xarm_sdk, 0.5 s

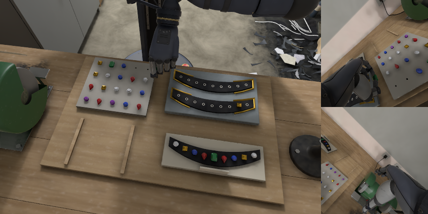R 452 -292 343, 0 0 -100, 100 0 0, 96, tips 15 -12 123, 21 106 124, 4 106 125, -13 107 122, -28 104 102. L 443 24 65, 6 -1 -100, -98 19 -6, 7, tips 18 -31 107, 18 -62 108, 7 -44 64, -10 -41 57, -22 -41 52. Camera 863 32 585, -50 0 -87, 0 100 0
right.set_servo_cartesian([451.6, -291.9, 343.1, -180.0, 0.0, 90.0])
right.set_gripper_position(850)
right.move_thumb(14.9, -12.0, 123.1)
right.move_index(21.1, 105.6, 124.2)
right.move_middle(3.9, 106.3, 125.3)
right.move_ring(-12.6, 106.7, 121.6)
right.move_little(-28.1, 104.4, 102.2)
left.set_servo_cartesian([443.4, 24.2, 64.9, -176.6, -0.2, -100.9])
left.set_gripper_position(65)
left.move_thumb(17.9, -30.7, 106.5)
left.move_index(18.1, -62.4, 107.7)
left.move_middle(6.7, -43.8, 64.4)
left.move_ring(-9.8, -41.3, 57.3)
left.move_little(-21.7, -41.3, 52.4)

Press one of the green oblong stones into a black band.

right.set_servo_cartesian([451.3, -292.3, 343.0, -180.0, 0.0, 90.0])
left.set_servo_cartesian([508.7, 124.5, 64.1, -176.6, -0.2, -100.4])
left.set_gripper_position(0)
left.move_thumb(18.6, -37.7, 103.4)
left.move_index(19.0, -56.7, 104.9)
left.move_middle(6.7, -44.8, 63.1)
left.move_ring(-9.9, -41.5, 56.5)
left.move_little(-21.6, -41.9, 51.5)
